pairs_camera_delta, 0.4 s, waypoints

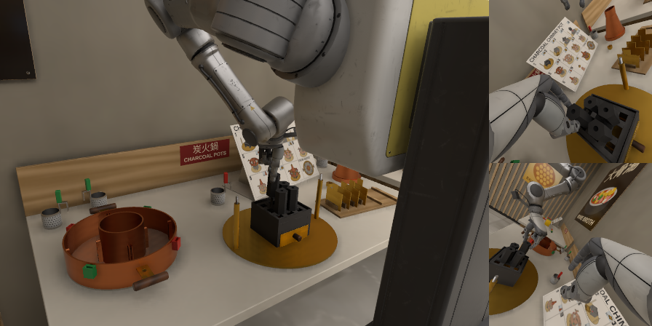R 245 -154 1212, -43 89 17, -84 -32 -43, 22, tips 14 24 134, 16 77 136, 7 46 80, -11 44 71. L 82 36 1030, -4 94 34, 8 34 -94, 15, tips 15 -28 134, 16 -70 135, 7 -48 67, -11 -47 60. Base. Camera 577, 3 -94 -34

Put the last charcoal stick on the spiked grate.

R: position x=-1 y=+0 z=+0 rotation rx=+0.0 ry=+0.0 rz=+0.0 grip=-1 thumb thumb_x=+0 thumb_y=-1 thumb_z=+0 index index_x=+0 index_y=-1 index_z=+0 middle middle_x=+0 middle_y=+0 middle_z=-1 ring ring_x=+0 ring_y=+0 ring_z=-1 | L: position x=-1 y=+1 z=+0 rotation rx=-0.4 ry=+0.4 rz=-1.2 grip=-15 thumb thumb_x=+1 thumb_y=-26 thumb_z=-8 index index_x=+4 index_y=+25 index_z=-9 middle middle_x=+0 middle_y=+0 middle_z=+0 ring ring_x=+0 ring_y=+0 ring_z=+0 | base forward=+0 left=+0 turn_left=+0.0
